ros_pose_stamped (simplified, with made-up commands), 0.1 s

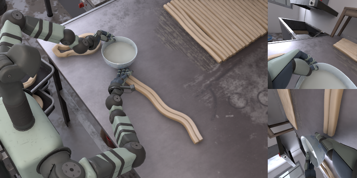R 556 215 106, 43 76 49, 49 26 -83, 25, tips 47 88 62, 23 121 81, 3 129 86, -15 121 83. L 617 366 80, 78 -38 -49, -33 -93 19, 0, tips 13 -36 104, 18 -46 105, 3 -45 105, -11 -44 102. Camera -51 -742 1559, 33 46 -82, 82 -57 0
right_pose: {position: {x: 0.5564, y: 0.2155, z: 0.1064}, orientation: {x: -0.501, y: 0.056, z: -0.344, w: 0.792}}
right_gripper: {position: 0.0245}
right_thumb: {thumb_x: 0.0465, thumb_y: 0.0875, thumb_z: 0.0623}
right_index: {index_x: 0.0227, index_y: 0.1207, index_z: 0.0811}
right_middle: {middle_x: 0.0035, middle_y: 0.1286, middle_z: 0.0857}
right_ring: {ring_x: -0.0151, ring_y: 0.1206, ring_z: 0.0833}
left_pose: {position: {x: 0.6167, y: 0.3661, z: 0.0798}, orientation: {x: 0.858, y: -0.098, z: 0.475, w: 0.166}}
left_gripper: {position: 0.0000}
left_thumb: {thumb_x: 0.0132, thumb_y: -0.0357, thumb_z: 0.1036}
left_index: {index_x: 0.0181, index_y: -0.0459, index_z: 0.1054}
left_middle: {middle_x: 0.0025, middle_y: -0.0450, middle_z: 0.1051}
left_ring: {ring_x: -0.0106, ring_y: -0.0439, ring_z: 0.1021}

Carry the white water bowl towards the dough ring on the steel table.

right_pose: {position: {x: 0.5541, y: 0.2156, z: 0.1019}, orientation: {x: -0.488, y: 0.054, z: -0.345, w: 0.800}}
right_gripper: {position: 0.0197}
right_thumb: {thumb_x: 0.0466, thumb_y: 0.0875, thumb_z: 0.0620}
right_index: {index_x: 0.0228, index_y: 0.1207, index_z: 0.0811}
right_middle: {middle_x: 0.0026, middle_y: 0.1190, middle_z: 0.0950}
right_ring: {ring_x: -0.0151, ring_y: 0.1186, ring_z: 0.0843}
left_pose: {position: {x: 0.6156, y: 0.3645, z: 0.0748}, orientation: {x: 0.857, y: -0.098, z: 0.476, w: 0.170}}
left_thumb: {thumb_x: 0.0191, thumb_y: -0.0726, thumb_z: 0.0776}
left_index: {index_x: 0.0153, index_y: -0.0217, index_z: 0.0920}
left_middle: {middle_x: 0.0044, middle_y: -0.0320, middle_z: 0.0980}
left_ring: {ring_x: -0.0095, ring_y: -0.0376, ring_z: 0.0991}
